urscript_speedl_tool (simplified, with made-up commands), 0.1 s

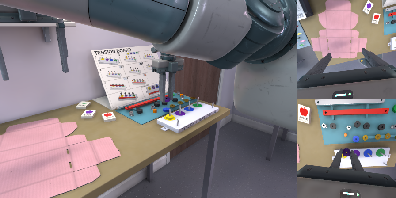R 78 287 786, -1 100 0, 85 1 52, 32. L -293 109 502, 0 100 0, 80 0 60, 128. Base. Camera 380, 0 35 94, 100 0 0

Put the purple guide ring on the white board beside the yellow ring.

right: speedl(in_tool([-0.044, 0.118, 0.037, -0.01, 0.00, 0.26]), a=5)
right: rq_move(255)
left: speedl(in_tool([0.000, 0.000, 0.000, 0.00, 0.00, 0.00]), a=5)
left: rq_move(0)
set_base([0.000, 0.000, 0.00])
